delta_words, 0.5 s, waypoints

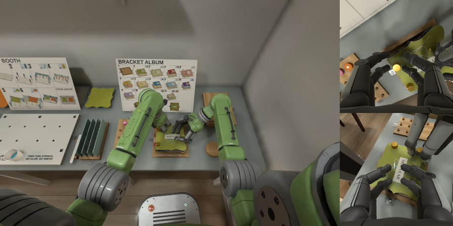R 40 698 325, -67 71 -23, -34 -1 94, 20, tips 19 -18 147, 18 18 147, -18 17 146, -18 -18 146. L -52 703 380, 8 99 11, 85 -1 -53, 29, tips 18 22 146, 18 -22 147, -18 -22 147, -18 22 146. Base. Head -5 57. Camera 776, 0 84 55, 100 0 0

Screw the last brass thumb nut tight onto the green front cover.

R down 6 near 2 tipaway 0 open 1t500500500i500501500m500504501r500496502 L left 14 down 3 away 2 ccw 52 close 13t500493500i500507500m500508500r500493501 B500500500
